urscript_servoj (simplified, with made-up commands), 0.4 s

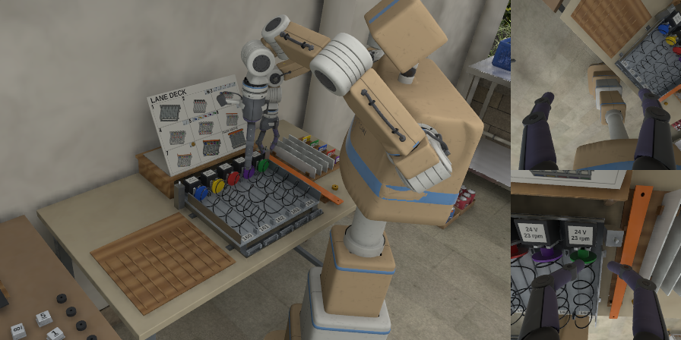R joints 62 68 -89 80 -65 -4 -124, 311 -513 129, -3 3 -100, -71 -71 0, 35, tips 0 -26 146, 0 26 146. L joints 136 3 -116 82 -76 48 -106, 394 111 495, 0 0 -100, 0 -100 0, 126, tips 0 75 146, 0 -74 147. Torso joints 722. Base. Camera 410 1135 1105, -3 -83 -55, -100 -2 9
right: servoj([1.0814, 1.1881, -1.5449, 1.4034, -1.1404, -0.0695, -2.1655])
right: rq_move(185)
right: set_thumb([0.000, -0.026, 0.146])
right: set_index([0.000, 0.026, 0.146])
left: servoj([2.3706, 0.0491, -2.0223, 1.4247, -1.3183, 0.8438, -1.8444])
left: rq_move(0)
left: set_thumb([0.000, 0.075, 0.146])
left: set_index([0.000, -0.074, 0.147])
set_torso([0.722])
set_base([0.000, 0.000, 0.0000])

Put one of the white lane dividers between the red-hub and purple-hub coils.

right: servoj([1.0672, 1.2275, -1.5477, 1.4150, -1.1227, -0.0587, -2.1916])
right: rq_move(188)
right: set_thumb([0.000, -0.024, 0.146])
right: set_index([0.000, 0.023, 0.146])
left: servoj([2.3704, 0.0497, -2.0229, 1.4248, -1.3180, 0.8434, -1.8452])
set_base([0.000, 0.000, 0.0002])
